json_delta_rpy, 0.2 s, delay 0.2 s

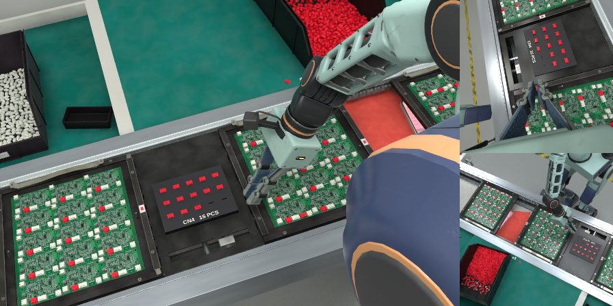R 408 293 83, -13 43 -89, 96 29 0, 8. Base. Camera -141 300 898, 62 4 -78, -1 -100 -6

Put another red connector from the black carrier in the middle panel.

{"arm": {"position": {"x": -1.6, "y": -41.7, "z": 0.2}, "rotation": {"roll": 1.0, "pitch": 0.2, "yaw": -0.2}, "grip": 0.04}}
